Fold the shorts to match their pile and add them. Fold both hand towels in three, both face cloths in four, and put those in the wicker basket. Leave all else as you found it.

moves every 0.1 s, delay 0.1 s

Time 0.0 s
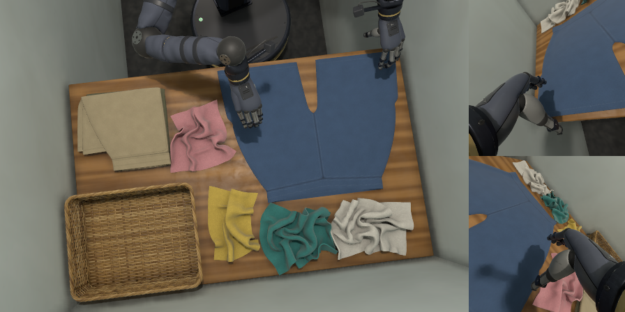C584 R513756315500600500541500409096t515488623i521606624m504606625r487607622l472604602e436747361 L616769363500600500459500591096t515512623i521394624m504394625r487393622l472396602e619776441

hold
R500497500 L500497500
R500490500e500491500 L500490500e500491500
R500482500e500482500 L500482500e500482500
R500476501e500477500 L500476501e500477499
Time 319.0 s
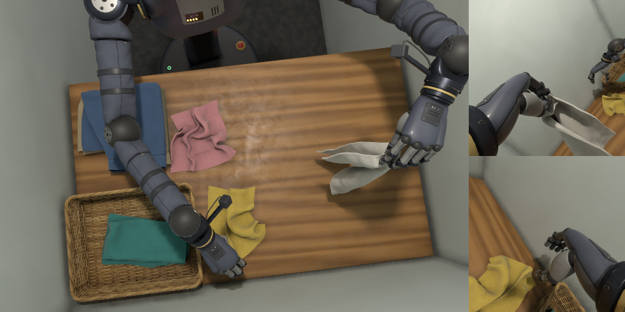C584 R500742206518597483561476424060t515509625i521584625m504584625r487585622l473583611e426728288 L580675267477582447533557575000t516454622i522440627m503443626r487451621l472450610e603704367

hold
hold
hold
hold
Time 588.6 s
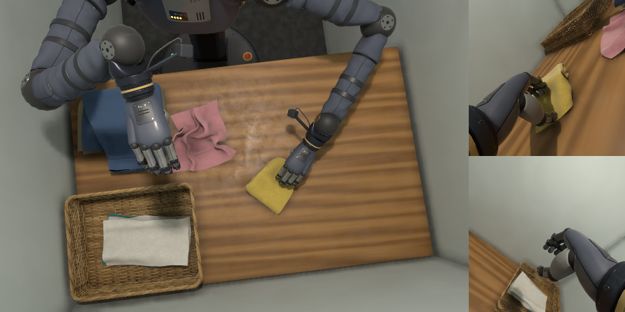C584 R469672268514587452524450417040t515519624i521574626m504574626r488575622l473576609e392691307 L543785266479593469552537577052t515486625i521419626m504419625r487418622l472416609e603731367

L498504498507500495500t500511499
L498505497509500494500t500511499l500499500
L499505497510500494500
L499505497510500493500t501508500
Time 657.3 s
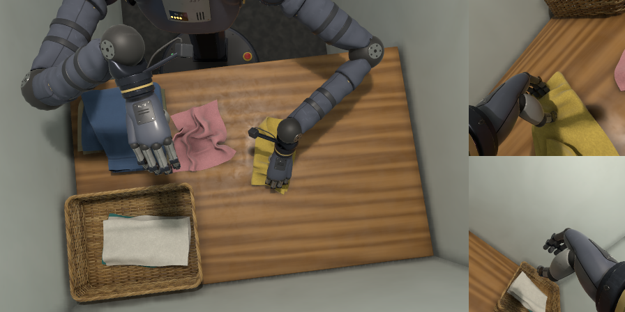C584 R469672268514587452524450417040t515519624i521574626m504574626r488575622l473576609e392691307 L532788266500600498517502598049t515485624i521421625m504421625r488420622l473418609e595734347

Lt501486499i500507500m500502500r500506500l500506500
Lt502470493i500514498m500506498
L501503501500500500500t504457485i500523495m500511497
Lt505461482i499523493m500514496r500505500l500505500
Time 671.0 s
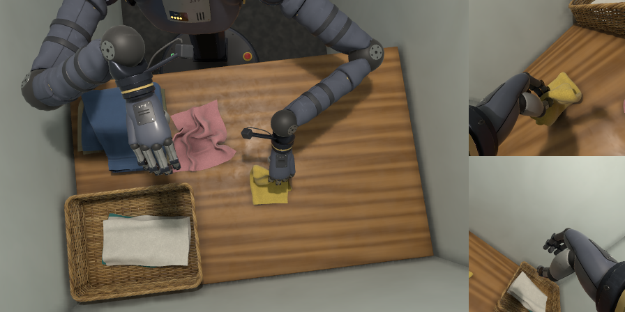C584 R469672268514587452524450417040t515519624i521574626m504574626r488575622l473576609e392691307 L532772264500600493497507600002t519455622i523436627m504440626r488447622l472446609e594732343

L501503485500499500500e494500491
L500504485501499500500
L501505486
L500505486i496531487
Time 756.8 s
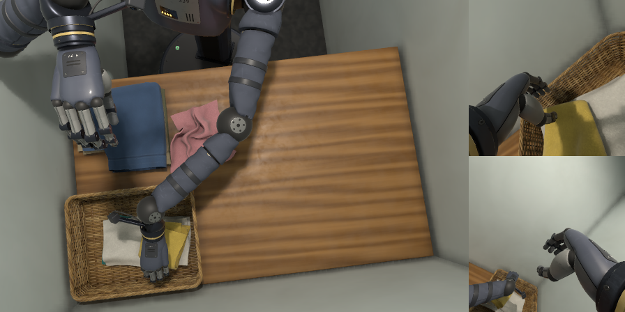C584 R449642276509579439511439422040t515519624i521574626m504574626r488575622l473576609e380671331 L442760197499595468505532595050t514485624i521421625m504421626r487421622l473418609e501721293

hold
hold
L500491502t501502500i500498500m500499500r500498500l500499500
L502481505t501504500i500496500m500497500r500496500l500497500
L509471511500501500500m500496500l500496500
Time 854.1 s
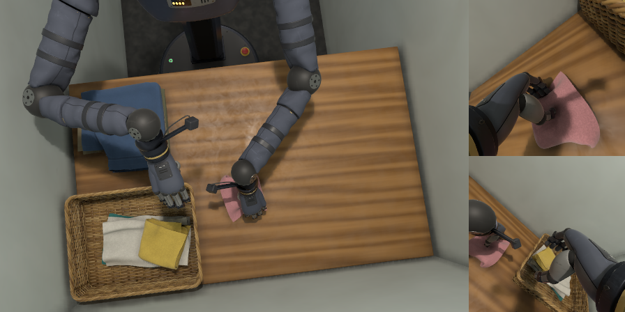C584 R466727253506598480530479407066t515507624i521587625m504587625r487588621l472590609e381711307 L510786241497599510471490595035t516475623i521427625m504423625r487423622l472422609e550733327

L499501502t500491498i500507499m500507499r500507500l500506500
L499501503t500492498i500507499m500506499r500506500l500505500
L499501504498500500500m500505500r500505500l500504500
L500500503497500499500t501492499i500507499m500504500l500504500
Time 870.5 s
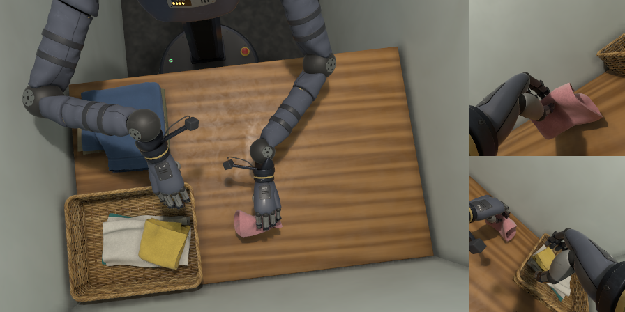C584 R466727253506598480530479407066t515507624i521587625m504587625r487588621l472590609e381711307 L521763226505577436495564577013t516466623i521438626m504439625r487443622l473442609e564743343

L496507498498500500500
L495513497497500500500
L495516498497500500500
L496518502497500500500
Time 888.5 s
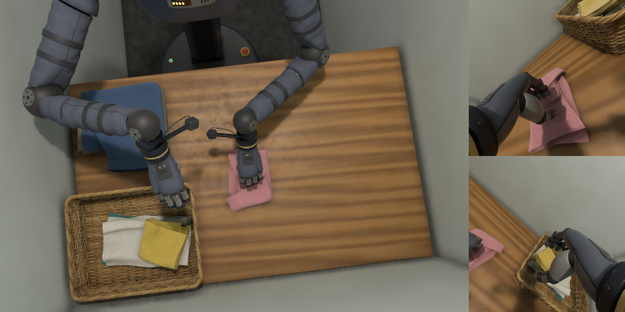C584 R466727253506598480530479407066t515507624i521587625m504587625r487588621l472590609e381711307 L509784264502598483489518598031t515477624i521431626m504431626r488430622l472428610e562752354

L500507500503500500500t500495499i500503499m500502499
L501506500502500500500t501491498i500505499m500504499
L500504500t500501500i500499500m500499500
L500502500501500500500m500499501
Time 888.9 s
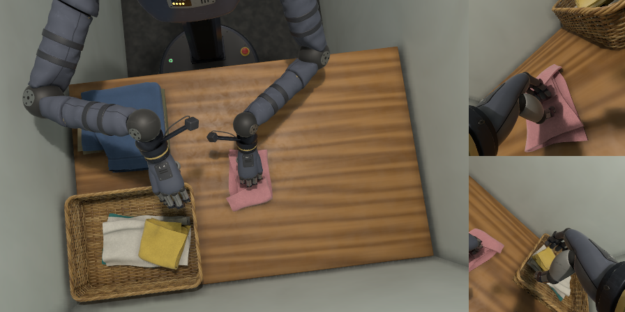C584 R466727253506598480530479407066t515507624i521587625m504587625r487588621l472590609e381711307 L509787264502599487489513599024t515472623i521434625m504433625r488431622l472429610e562751353

Lt499506502i500496501
Lt499505502i500497501
R500500500 Lm500499500
Lt500503501i500498500
Lt500506500i500495500m500496500r500497500l500497500
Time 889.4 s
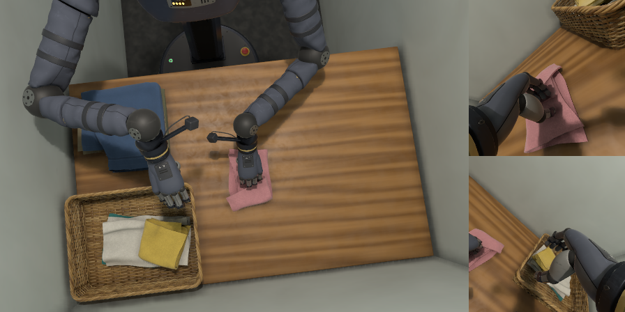C584 R466727253506598480530479407066t515507624i521587625m504587625r487588621l472590609e381711306 L509787264502599488489512599028t515474625i521432626m504432625r488431622l472429610e562751352

L500501499t500508500i500494500m500495500
L501502498501500500500
L501501497t500510500i501494500m500493500r500496500l500496500
L501501497501500500500t500510500i501494500m500493501l500496500
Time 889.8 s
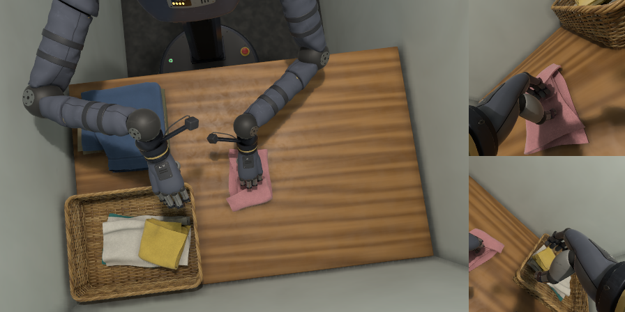C584 R466727253506598480530479407066t515507624i521587625m504587625r487588621l472590609e381711307 L509787263501599489489511599036t515478625i521427626m504428625r488428622l472426610e562751352

L500501497502500500500t500511499i501492499m500492500r500495500l500495500
L500501497t500510499i500493499m500493500r500496500l500496500
L501501497501500500500t500510500i500493500m500493500r500495500l500495500
L501501497501500500500t500511500i499493500m500492500r500494500l500494500
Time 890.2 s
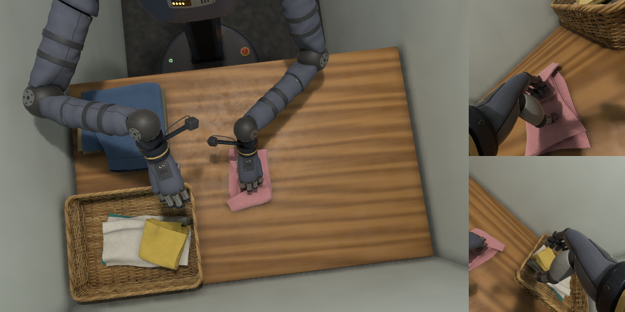C584 R466727253506598480530479407066t515507624i521587625m504587625r487588621l472590609e381711307 L509787262501600491489509599053t515487624i522419625m504420625r488422622l472421610e561751350

L500501497i499494500
L500501497501500501500t500510500i499494500m499493500r500495500l500495500
L500501497
L500501497501500500500t500510499i500495500m500493500r500495500l500496499
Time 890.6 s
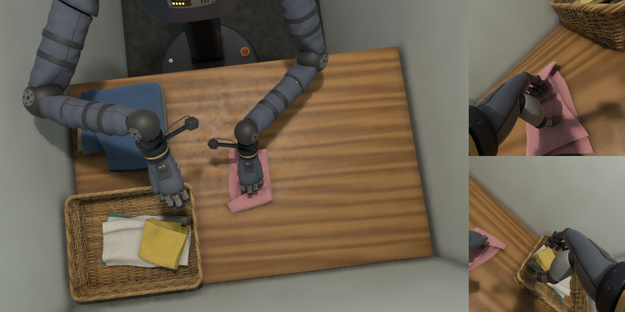C584 R466727253506598480530479407066t515507624i521587625m504587625r487588621l472590609e381711307 L510787261501600492489508599067t515494624i521412625m504412625r488416622l472414610e561750349

L500501497t500508499
L500501498t500509499i500495500m500494500r500495500l501496499
L500500498l500497499
L501500497501500500500t501508499i501495500m500495500r500495500l500496499
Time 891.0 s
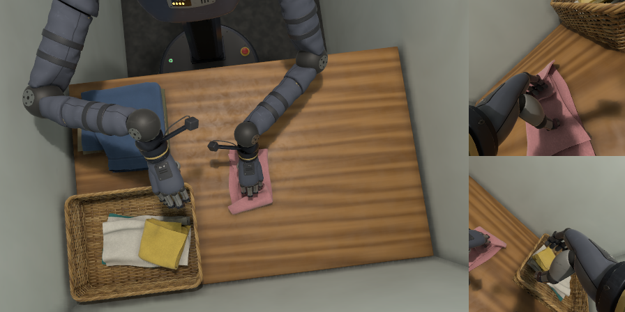C584 R466727253506598480530479407066t515507624i521587625m504587625r487588621l472590609e381711307 L510787259501600493489507599078t515499624i521407625m504406625r488411622l472409609e560750348

L501501497
L501501497t501508500i501495500m501495500r500495500l500494498
L500500497t500506500
L500500497t500507499i500494499m500495499r500495500l500495498
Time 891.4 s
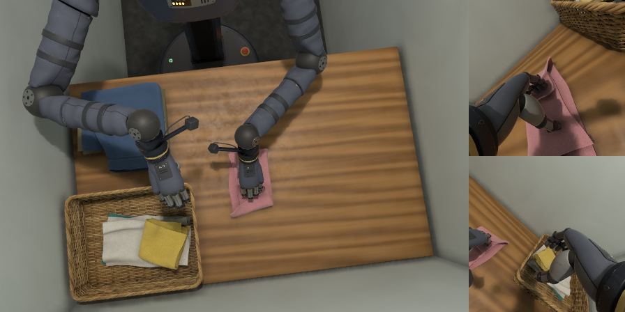C584 R466727253506598480530479407066t515507624i521587625m504587625r487588621l472590609e381711307 L510787258501600494489506599089t515506624i521402625m504402625r488406622l473406607e559749347

L500501497t500505499m500497500
L501501497501500500500t500506499i500495499m500495500r500495500l499495498
L501500497
L500500497t500505498i499495499m500495500r500495500l500496498
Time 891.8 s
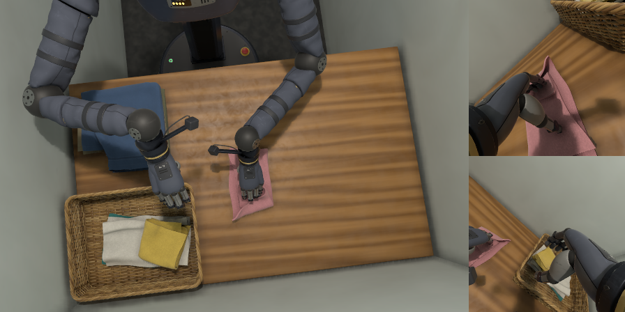C584 R466727253506598480530479407066t515507624i521587625m504587625r487588621l472590609e381711307 L510787257501600495489505599096t515511623i521397624m504398625r488401622l472401605e559749346

L500500496t500502499i499497500
L500500496t500503499i499496499m500494500r500495500l500496498
L500500497t500501500i500499500
L500500497t500499500i500501501
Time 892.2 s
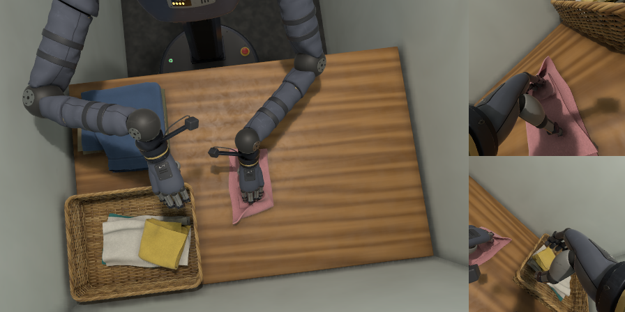C584 R466727253506598480530479407066t515507624i521587625m504587625r487588621l472590609e381711307 L510787256501600495489505599096t515515622i521392623m504393625r488396622l472397603e558748345

L500500497m500498500r500498500l500499499
L501500497501500501500
Lt501498501
L500500499500500500500t500498501m499500500
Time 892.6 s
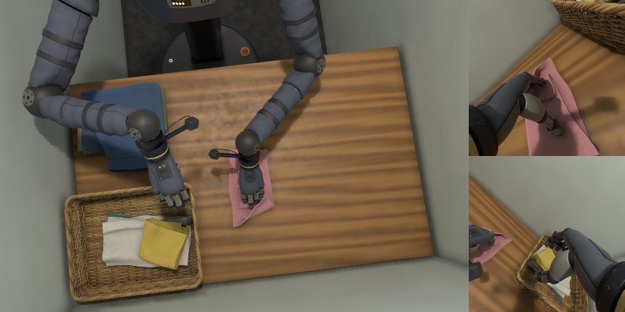C584 R466727253506598480530479407066t515507624i521587625m504587625r487588621l472590609e381711306 L510787254500600496489504599096t515514622i521394624m504391625r487393622l473399604e558748344

Lm499501500
hold
Lm500502500
hold
Lm500502500
hold
Lt500498500m500502500
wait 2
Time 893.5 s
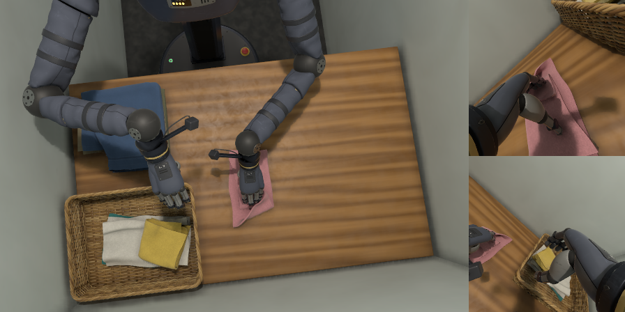C584 R466727253506598480530479407066t515507624i521587625m504587625r487588621l472590609e381711307 L510787254501600495489505599096t515513623i521394624m504393625r487393622l473399604e558748344

hold
Lt500501500m501501501
Lt500503499
Lt500505498
Lt500502500
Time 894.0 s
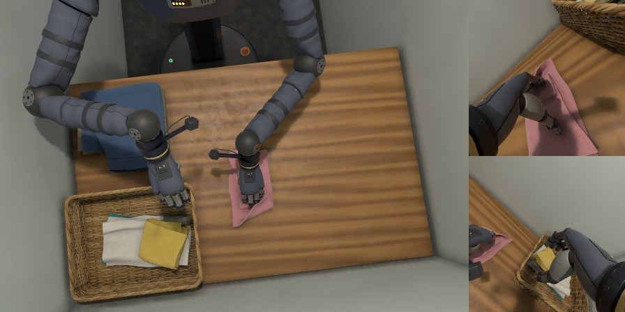C584 R466727253506598480530479407066t515507624i521587625m504587625r487588621l472590609e381711306 L510787254501600495489505599096t515513622i521394624m504393626r487393622l473399604e558748344

Lt500499501
Lt500495502i500502501m500503500r500502500l499498499
L500500501t500497501i500501501r500501500l499497499
L500498501t500496502i500503501m500502500l499499499
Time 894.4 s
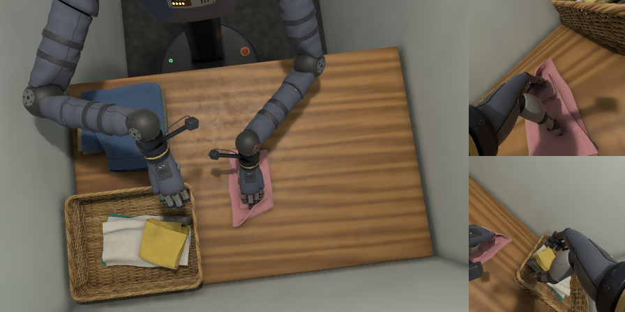C584 R466727253506598480530479407066t515507624i521587625m504587625r487588621l472590609e381711306 L510787254501600495489505599096t515513623i521394624m504394626r488394622l472399604e558748344

L499496502m500503500r500501500
L499494503t500496501m500502500r500499500l500499499
L499493503t500496501m500501500r500506500l500503502
L500493503t500489502i500503500m500502500r500507499l500504503
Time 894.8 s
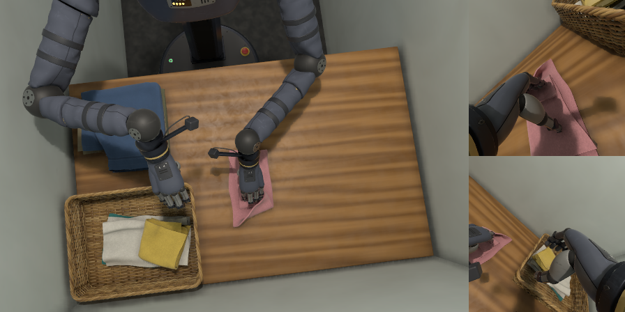C584 R466727253506598480530479407066t515507624i521587625m504587625r487588621l472590609e381711307 L510785255501600495489505599095t515508624i520400626m504397625r488394622l472397603e558748344

L500492502t500485502i500505501m500504500
L500492502t500499500i501501499m500505500l501502501
L501493501499500500500t500501499i501502498m500505500r500505500l501504502
L502494501496500500500t500503499i501500498m500505500r500505500l500504502
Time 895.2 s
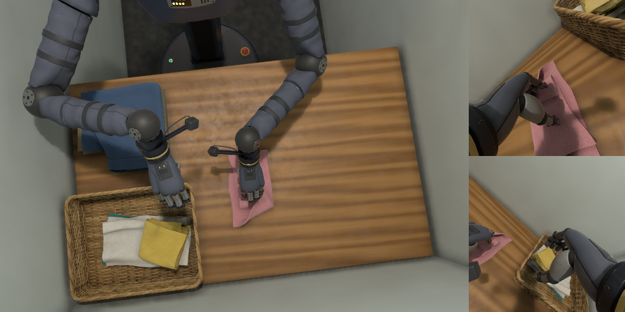C584 R466727253506598480530479407066t515507624i521587625m504587625r487588621l472590609e381711307 L510782256501600495489505599080t515499626i521407628m504401625r488402621l472402606e559747344

L503494500494500499500t500493499i500502498m500511500r500506500l500504502
L504494499494500499500t500492499i500506499m500506500r500506500l500505502
L504495497494500499500t500491500i500510500m500511500r500511500l500510502
L504497497494500499500t499500500i500501500m500501500r500506500l500506501
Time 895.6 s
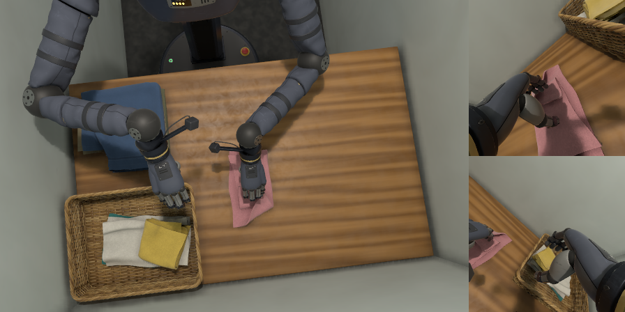C584 R466727253506598480530479407066t515507624i521587625m504587625r487588621l472590609e381711307 L512779255502599487489513599069t515494624i521411626m504410625r488410621l472408608e561748346

L504498497494500500500t500494500i500502500m500504500r500506500l500506500e506499504
L504500497494500500500t500494500i500506500m500506500r500506500l500505500
L504502496494500499500t500490500i500510500m500512500r500512500l500512500
L502505496495500499500t500490500i500510500m500512500r500512500l500506500
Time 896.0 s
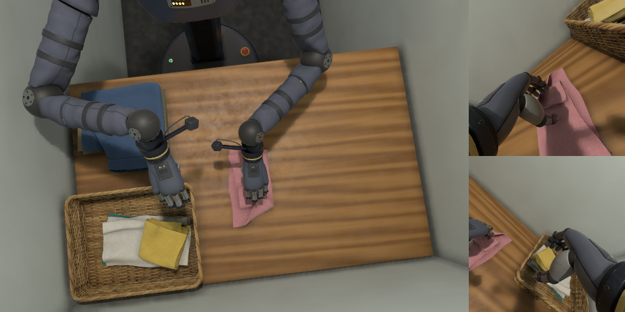C584 R466727253506598480530479407066t515507624i521587625m504587625r487588621l472590609e381711307 L513779254502598478489522597056t515488625i521417626m504417626r488419621l472417609e563748348

L502505497497500500500t500490500i500512500m500512500r500510500l500510500
L501506498t500491500i500506500m500505500r500505500l500505500
L501507498501500500500t500497500i500507500m500505500r500503500l500505500
L500507498504500500500i500502500m500501500
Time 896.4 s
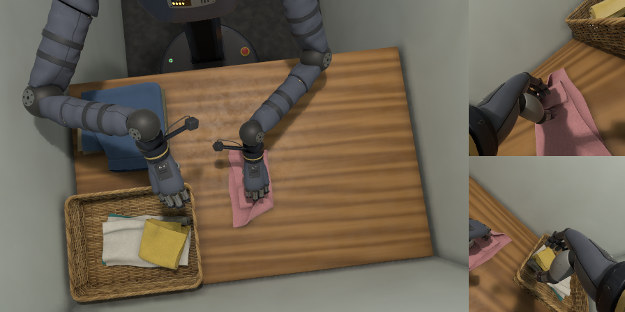C584 R466727253506598480530479407066t515507624i521587625m504587625r487588621l472590609e381711307 L514781252503597475490525596033t515477625i521429626m504429626r488430621l472428609e563749350

L500506499505500501500t500496499i500505499m500503499
L500507499505500501500t500498500i500501500m499501500
L501507499505500500500
L501507499505500500500i500499500
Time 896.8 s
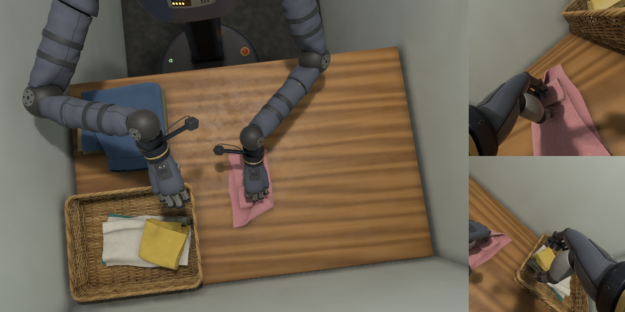C584 R466727253506598480530479407066t515507624i521587625m504587625r487588621l472590609e381711307 L514785252502598482490518598028t515475624i521432626m504431625r488431621l472429609e562749348

L500506499504500501500
L500505499503500501500
L500503500502500500500
hold
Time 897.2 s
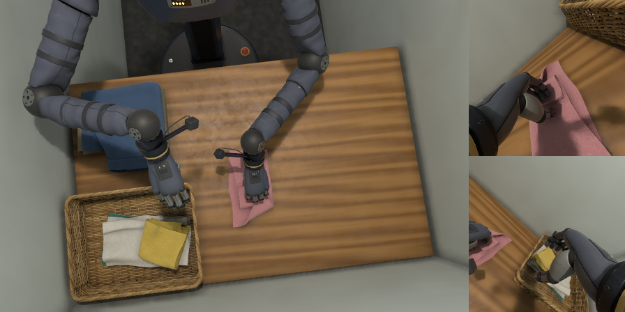C584 R466727253506598480530479407066t515507624i521587625m504587625r487588621l472590609e381711307 L514787252501599487489513599028t515475625i521432625m504431625r488431621l472429609e561748346

Lm501500500
hold
Lr500499500
Lt500504499i500496500m500496499r500496500l500497500
L500501498501500500500t500502499i500498500m500499499r500499500l501500500
L500501497t500508499i500492500m500493500r500495500l500495500
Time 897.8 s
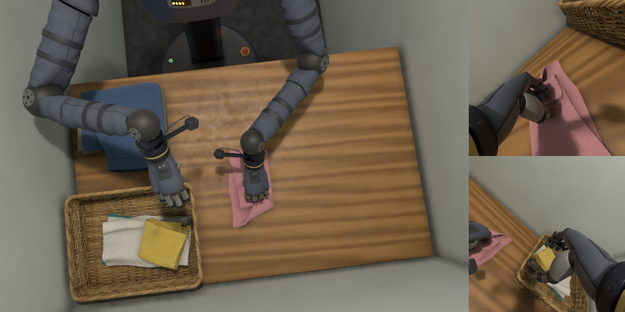C584 R466727253506598480530479407066t515507624i521587625m504587625r487588621l472590609e381711307 L514787252502599488489512599030t515475624i521430625m504430625r488429621l472428609e560748346

L500501497501500500500t500506500i500495500m500496501r500499500l500498500
L500501497501500500500t500511500i500489500m500490501r500493500l500493500
L501501497502500501500t500509501i500494500m500494501r500497500l500497500
L501501497t501513501i500490500m500489500r500493500l500493500
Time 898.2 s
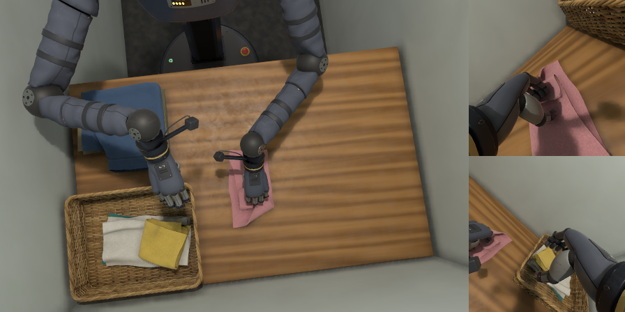C584 R466727253506598480530479407066t515507624i521587625m504587625r487588621l472590609e381711307 L514787250501599490489510599043t515481623i521423625m504424625r488425621l473423609e560747345

L501501497501500500500i500494500m500493500r500497500l500497500
L500501497t501513499i500491499m500490499r500494500l500494500
L500501497501500500500t500511499r500497500l500497500
L500501497t500513499i500493499m499492499r500494500l500494500
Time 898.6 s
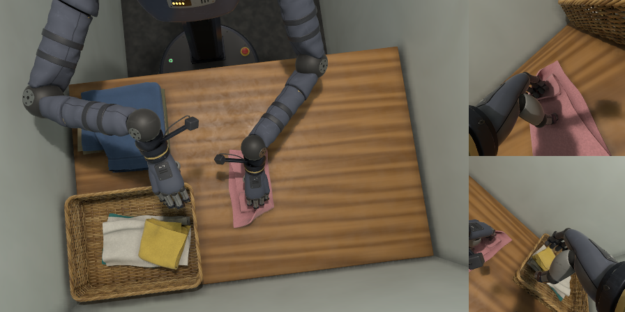C584 R466727253506598480530479407066t515507624i521587625m504587625r487588621l472590609e381711307 L515787249501600491489509599060t515489624i521414625m504415625r488420621l472417609e559747344

L500501497501500500500t500513500i500493500m499493500r500494500l500495500
L500500497t500511500m499494500r500494500l500494499
L500500497501500500500t500511499i500494500m500494500r500494500l500495499
L500501498t500508499m500498500
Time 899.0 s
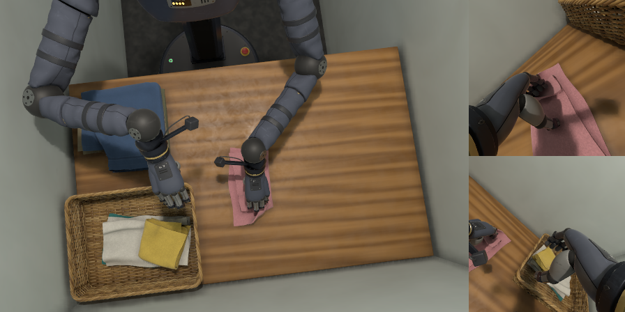C584 R466727253506598480530479407066t515507624i521587625m504587625r487588621l472590609e381711307 L515787248501600493489507599078t515500624i521407625m503407624r488413621l472411609e558746342

L501501498t500498501i500503501m501500501r500502500l500503501
L501501497t500494501i500506501m500502501r500503500l500503501
L501500496501500500500t500492502r500502500
L500501496t500494501m500501500r500499500l500499500
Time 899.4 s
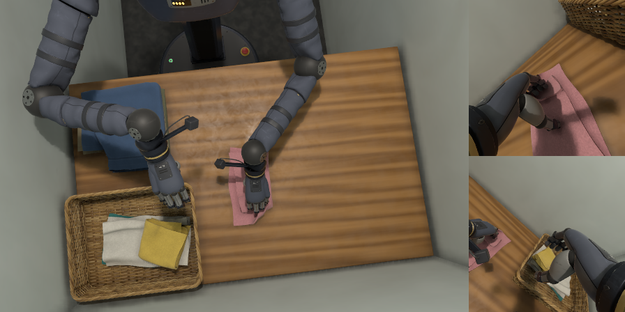C584 R466727253506598480530479407066t515507624i521587625m504587625r487588621l472590609e381711307 L515787247501600494489507599079t515501624i521409625m504407625r488413621l472411609e557745341

L500501496t500498500i500499500r500496500l500497499
L500501497t500504500i500493500m500496500r500490500l500492497
L501501497t500503500i500495500m500499500r500494500l500495498
L501501497t500508500i500490500m500492501r500490500l500492496
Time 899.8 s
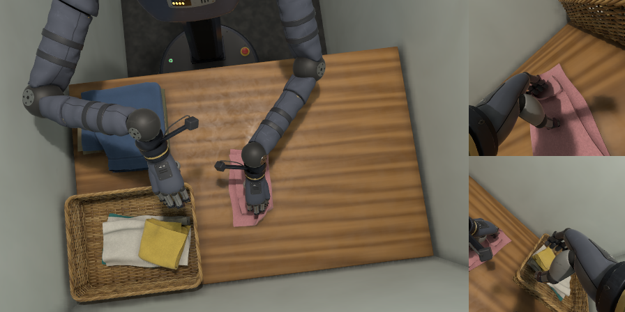C584 R466727253506598480530479407066t515507624i521587625m504587625r487588621l472590609e381711307 L515787245501600494489506599079t515500625i521406626m504406625r488407622l472406608e557745340

L500501497501500500500i500494499m500496500r500497500l500497499
L500501497t500510498i500490498m501489500r500492500l500494497
L500501497r500496500l500497499
L500501497t501511496i500492497m501488499r500493500l500495497
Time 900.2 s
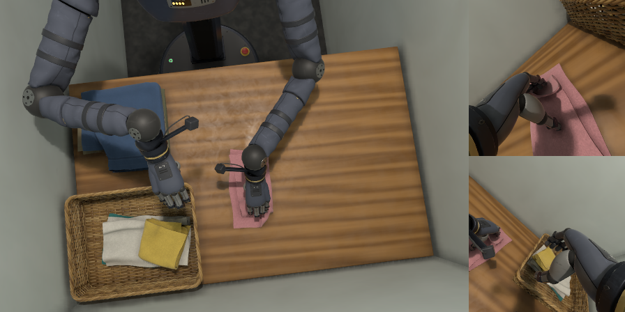C584 R466727253506598480530479407066t515507624i521587625m504587625r487588621l472590609e381711307 L515787244501600495489505599095t515507624i521397624m504398625r488400622l472400605e556744339

L501500497t501506498i500501501m500498500r500498500l500499499
L501500497t501507497i500500501m499499500r500496500l500497498
L500499497m499502500
L500499498
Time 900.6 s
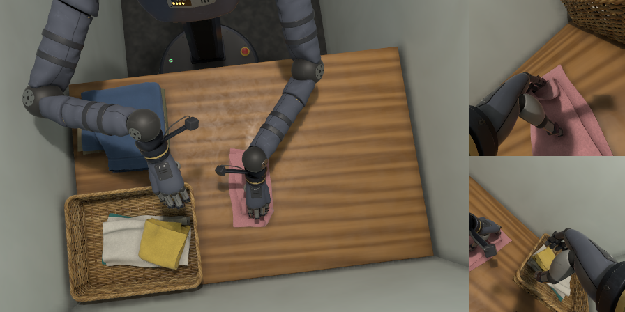C584 R466727253506598480530479407066t515507624i521587625m504587625r487588621l472590609e381711307 L515787243501600495489505599096t516516621i521394624m504393625r488394622l473400604e555744338

Lt500500499m500501500l499496498
Lt500496502
L500500500t501495502
hold
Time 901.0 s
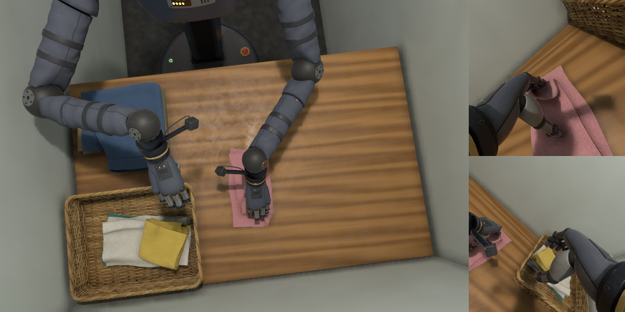C584 R466727253506598480530479407066t515507624i521587625m504587625r487588621l472590609e381711307 L515787242501600495489505599096t515516621i521396625m504394625r488393622l472396603e555743338

Lt499497501
Lt499498501
hold
hold
Lt499498500
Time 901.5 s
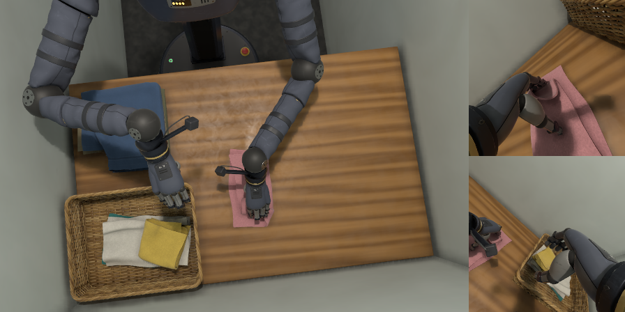C584 R466727253506598480530479407066t515507624i521587625m504587625r487588621l472590609e381711307 L515787242501600495489505599096t515513623i521396625m504394625r488393622l472396602e555743338

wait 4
Lt500499500
Lt501498500
hold
Lt501497500
hold
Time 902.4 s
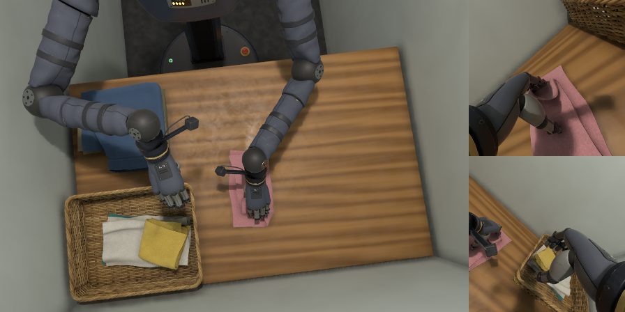C584 R466727253506598480530479407066t515507624i521587625m504587625r487588621l472590609e381711307 L515787242501600495489505599096t516508622i521396625m504394625r488393622l472396602e555743338

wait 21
L500484500498500500500
L500471501496500500500
L500477501t500502501e508494499
L500493501499500500500t499504500
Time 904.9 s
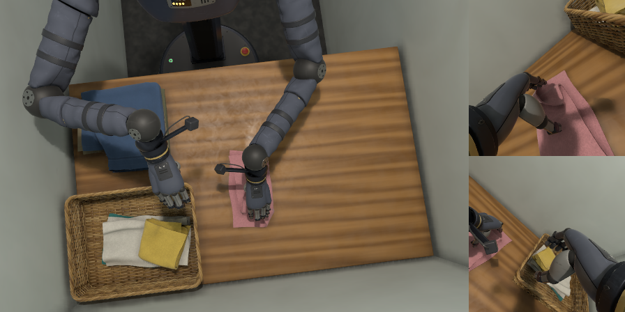C584 R466727253506598480530479407066t515507624i521587625m504587625r487588621l472590609e381711307 L515780242501600492489509599096t516508623i521396625m504394625r488393622l472396602e556743338

hold
Lt500502500
hold
hold
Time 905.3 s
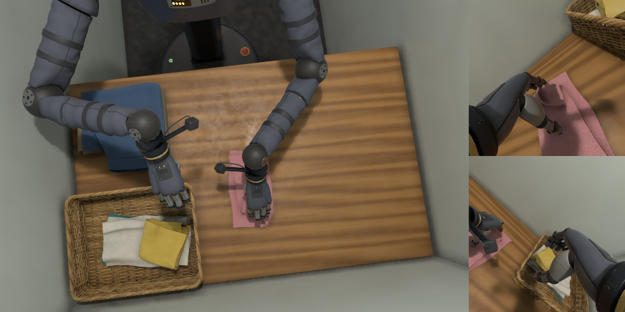C584 R466727253506598480530479407066t515507624i521587625m504587625r487588621l472590609e381711307 L515779242501600491489509599096t515512623i521396625m504394625r488393622l472396602e558742338

hold
L500500501t500497501i500501500m500503500r500503500l500502501
Lt500496501i500502501m500501500r500506500l500504502
L500500502t500491502i500504501m500503500
L500500503t500495501i500502500m500505500r500505500l500501501
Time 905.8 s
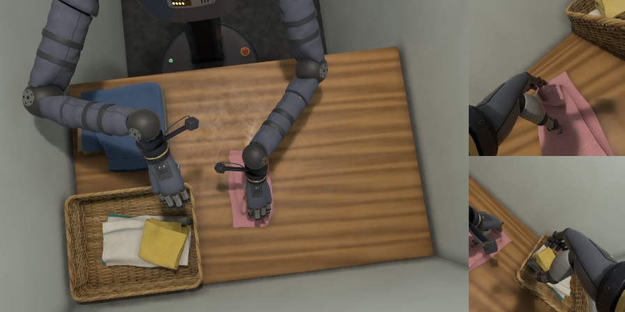C584 R466727253506598480530479407066t515507624i521587625m504587625r487588621l472590609e381711307 L515779242501600491489509599096t515510624i521399626m504395625r488396622l472398603e558742338

L500500503499500500500t500496500i500503500r500504500
Lt500497499i500503499m500505500r500505500l500503502
L501501502t500496499i500503499m500505500r500505500l500506503
L501501502t499495500i500504500m500505500r500505500
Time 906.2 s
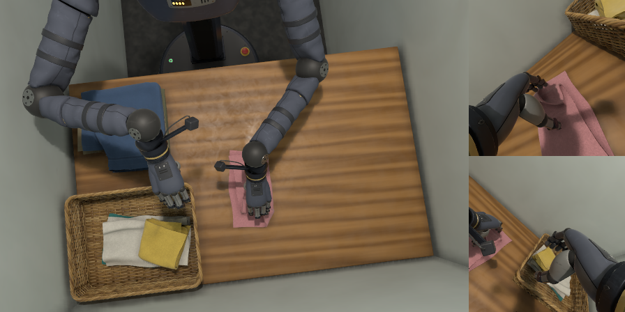C584 R466727253506598480530479407066t515507624i521587625m504587625r487588621l472590609e381711307 L515779243501600490489510599087t516504624i521402626m504400625r488402622l472399604e558742339

L500501502t499495500i500505500m500505500r500505500
L500500502499500500500t500493500i500506500m500505500r500505500l501504502
L500500502t500495500m500505500r500505500
L500500502t500494500i500505500m500505500r500505500l500504501
